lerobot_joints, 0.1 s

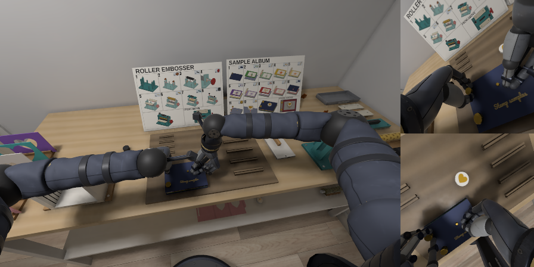R joints 78 36 -94 107 83 -76 143, 446 -48 48, -23 68 -70, 23 -66 -72, 0, tips 16 42 124, 24 52 125, 5 47 122, -10 41 60, -21 40 55. L joints 71 30 -92 119 32 -89 92, 474 49 50, 0 0 -100, -100 -2 0, 14, tips 15 -32 124, 24 -59 126, 6 -62 126, -10 -41 65, -21 -39 59. Torso joints 662. Base. Head -10 46. Camera 129 -15 575, 69 -12 -72, -17 -98 0
{"right_j1.pos": 78.3, "right_j2.pos": 35.8, "right_j3.pos": -94.1, "right_j4.pos": 107.4, "right_j5.pos": 82.9, "right_j6.pos": -75.5, "right_j7.pos": 142.8, "right_grip.pos": 0, "right_thumb_x.pos": 16.0, "right_thumb_y.pos": 42.0, "right_thumb_z.pos": 124.2, "right_index_x.pos": 23.8, "right_index_y.pos": 51.6, "right_index_z.pos": 124.9, "right_middle_x.pos": 5.1, "right_middle_y.pos": 46.9, "right_middle_z.pos": 122.3, "right_ring_x.pos": -9.9, "right_ring_y.pos": 41.3, "right_ring_z.pos": 60.4, "right_little_x.pos": -21.5, "right_little_y.pos": 40.3, "right_little_z.pos": 54.8, "left_j1.pos": 70.6, "left_j2.pos": 30.1, "left_j3.pos": -92.1, "left_j4.pos": 119.1, "left_j5.pos": 32.3, "left_j6.pos": -88.7, "left_j7.pos": 92.2, "left_grip.pos": 14, "left_thumb_x.pos": 14.8, "left_thumb_y.pos": -31.6, "left_thumb_z.pos": 124.4, "left_index_x.pos": 23.6, "left_index_y.pos": -58.5, "left_index_z.pos": 125.7, "left_middle_x.pos": 6.4, "left_middle_y.pos": -62.1, "left_middle_z.pos": 125.7, "left_ring_x.pos": -10.3, "left_ring_y.pos": -40.8, "left_ring_z.pos": 65.1, "left_little_x.pos": -21.3, "left_little_y.pos": -39.1, "left_little_z.pos": 59.1, "t1.pos": 661.7, "forward.pos": 0.0, "left.pos": 0.0, "turn_left.pos": 0.0, "pan.pos": -10.1, "tilt.pos": 45.8}

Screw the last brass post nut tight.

{"right_j1.pos": 78.0, "right_j2.pos": 35.9, "right_j3.pos": -94.2, "right_j4.pos": 107.3, "right_j5.pos": 82.9, "right_j6.pos": -75.3, "right_j7.pos": 142.6, "right_grip.pos": 0, "right_thumb_x.pos": 16.3, "right_thumb_y.pos": 45.8, "right_thumb_z.pos": 122.4, "right_index_x.pos": 23.4, "right_index_y.pos": 50.1, "right_index_z.pos": 124.3, "right_middle_x.pos": 6.0, "right_middle_y.pos": 51.4, "right_middle_z.pos": 124.6, "right_ring_x.pos": -10.0, "right_ring_y.pos": 41.5, "right_ring_z.pos": 60.2, "right_little_x.pos": -21.0, "right_little_y.pos": 40.3, "right_little_z.pos": 54.4, "left_j1.pos": 71.7, "left_j2.pos": 32.5, "left_j3.pos": -93.2, "left_j4.pos": 119.7, "left_j5.pos": 32.9, "left_j6.pos": -82.0, "left_j7.pos": 85.8, "left_grip.pos": 0, "left_thumb_x.pos": 15.6, "left_thumb_y.pos": -37.0, "left_thumb_z.pos": 123.0, "left_index_x.pos": 22.9, "left_index_y.pos": -56.5, "left_index_z.pos": 125.0, "left_middle_x.pos": 6.2, "left_middle_y.pos": -58.4, "left_middle_z.pos": 124.2, "left_ring_x.pos": -10.3, "left_ring_y.pos": -40.7, "left_ring_z.pos": 62.6, "left_little_x.pos": -20.6, "left_little_y.pos": -38.7, "left_little_z.pos": 56.6, "t1.pos": 661.4, "forward.pos": 0.0, "left.pos": 0.0, "turn_left.pos": 0.0, "pan.pos": -10.1, "tilt.pos": 45.8}
